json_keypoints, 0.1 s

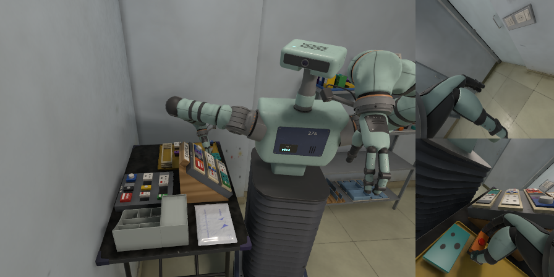R -195 -387 58, -4 17 -99, 97 23 -1, 40, tips 12 13 105, 17 65 105, 3 66 105. L 533 -7 502, 0 0 -100, -100 0 0, 81, tips 13 10 103, 18 -89 104, 3 -90 105. Base. Camera 956 -258 783, -88 -10 -47, -12 99 1
{"right": {"points": [-189.7, -406.8, 175.9, -224.0, -393.5, 57.8, -166.0, -380.1, 57.5], "thumb": [12.3, 13.3, 104.6], "index": [17.4, 65.2, 105.4], "middle": [3.4, 65.7, 105.3]}, "left": {"points": [533.6, -6.8, 622.3, 483.1, -6.9, 502.3, 583.7, -7.0, 502.2], "thumb": [12.7, 10.3, 103.3], "index": [17.8, -89.0, 104.3], "middle": [3.4, -89.5, 105.3]}, "base": [0.0, 0.0, 0.000]}

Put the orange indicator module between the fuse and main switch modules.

{"right": {"points": [-190.5, -417.2, 197.8, -216.0, -401.3, 79.5, -172.0, -393.9, 79.4], "thumb": [13.8, 35.8, 99.5], "index": [16.8, 49.6, 102.4], "middle": [3.6, 57.2, 103.5]}, "left": {"points": [533.8, -6.4, 622.2, 483.2, -6.6, 502.3, 583.8, -6.7, 502.1]}, "base": [0.1, -0.2, 0.000]}
